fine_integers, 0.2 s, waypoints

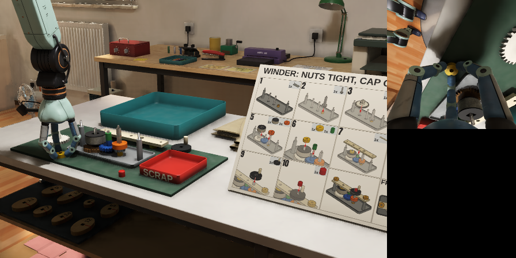R 409 102 22, -1 0 -100, 100 0 -1, 22, tips 0 -19 146, 16 9 146, -16 9 146. Base. Camera -369 -826 460, 80 52 -31, 54 -84 -1
40896,10238,2221,-22161,-22145,31,2180,0,-1937,14589,1614,909,14616,-1635,931,14605,0,0,0

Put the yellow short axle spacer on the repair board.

40897,10238,2163,-22156,-22141,42,718,0,-1737,14589,1314,809,14517,-1335,731,14505,0,-2,0
